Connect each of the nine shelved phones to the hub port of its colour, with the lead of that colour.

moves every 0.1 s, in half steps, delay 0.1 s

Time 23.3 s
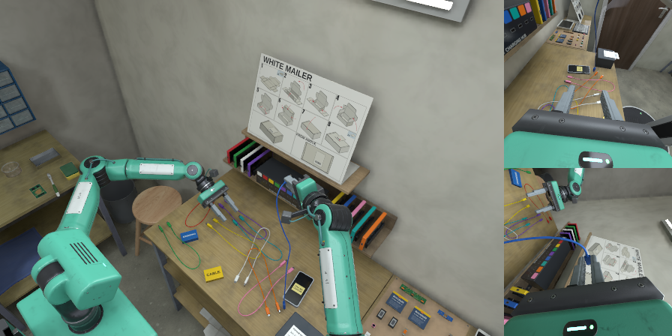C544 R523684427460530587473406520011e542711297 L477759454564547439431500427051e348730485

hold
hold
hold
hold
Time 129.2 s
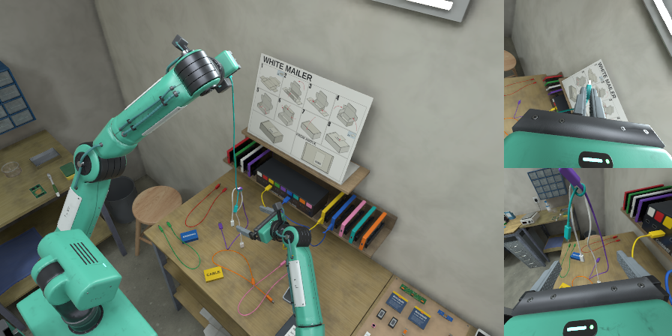C544 R494747443432537564569500573110e535768325 L482615459520547586581443512008e399650412

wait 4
R496500501
hold
hold
hold
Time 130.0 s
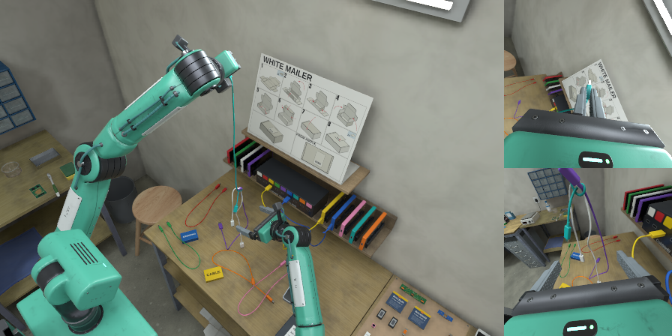C544 R494748443432537564568500573110e535768325 L482615459520547586581443512008e399650412

R487502507
R475506518
R459512536
R446518548
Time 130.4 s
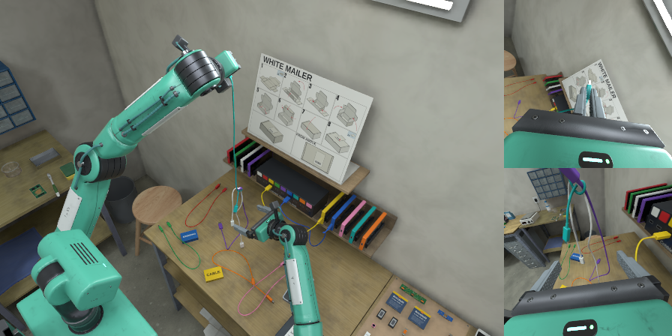C544 R491749446432537564569500573110e534768327 L482615459520547586581443512008e399650412

R442520549
R445518547500500500460
R459512533500502500460
R477506516501502499460
